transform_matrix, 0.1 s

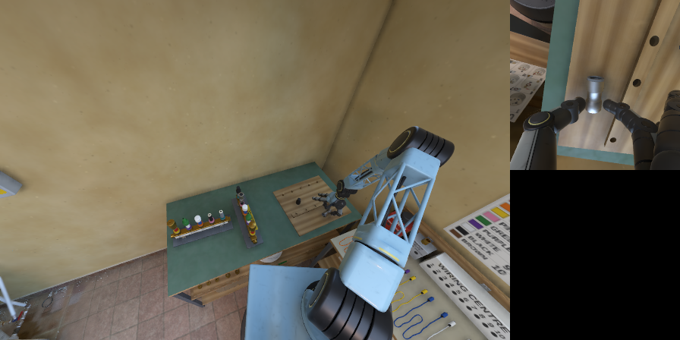R 644 -273 60, 5 3 -100, 79 60 6, 29, tips 0 -28 176, 30 122 160, 0 24 178, -30 120 162. Base. Head 3 47. Camera 20 207 1103, 68 4 -73, 5 -100 0
matrix: -0.605 0.795 0.048 0.644 0.796 0.605 0.027 -0.273 -0.008 0.055 -0.998 0.060; gripper: 0.029; thumb: 0.000 -0.028 0.176; index: 0.030 0.122 0.160; middle: 0.000 0.024 0.178; ring: -0.030 0.120 0.162
base: 0.000 0.000 0.000
head: 0.054 0.820

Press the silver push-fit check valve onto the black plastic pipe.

matrix: -0.605 0.795 0.045 0.639 0.796 0.604 0.028 -0.266 -0.005 0.053 -0.999 0.066; gripper: 0.023; thumb: 0.000 -0.023 0.176; index: 0.030 0.125 0.157; middle: 0.000 0.020 0.178; ring: -0.030 0.125 0.157
